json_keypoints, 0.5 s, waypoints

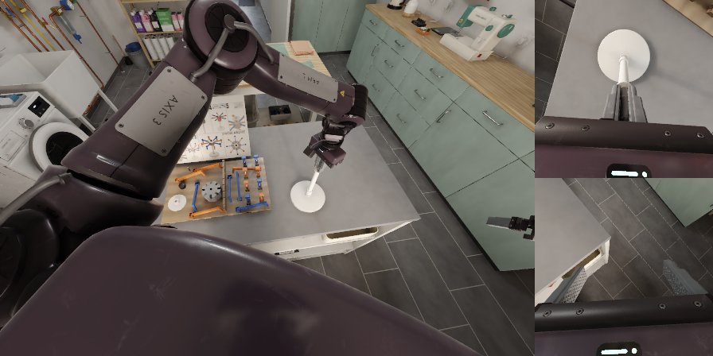R 431 -467 1223, 51 -23 -83, -12 -97 20, 110. L 542 -10 1089, 0 0 -100, 60 80 0, 9. Base. Head 22 57. Camera 122 22 1610, 50 20 -84, 37 -93 0
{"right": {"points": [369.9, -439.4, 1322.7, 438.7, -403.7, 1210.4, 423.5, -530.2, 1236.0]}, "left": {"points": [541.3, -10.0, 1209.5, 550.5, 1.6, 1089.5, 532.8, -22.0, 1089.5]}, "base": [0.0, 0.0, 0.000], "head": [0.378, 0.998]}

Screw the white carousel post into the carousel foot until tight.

{"right": {"points": [369.5, -439.0, 1322.8, 438.4, -403.4, 1210.5, 423.1, -529.9, 1236.3]}, "left": {"points": [540.8, -10.4, 1209.6, 550.5, -10.7, 1089.6, 530.6, -8.5, 1089.6]}, "base": [-0.1, 0.0, 0.000], "head": [0.381, 0.999]}
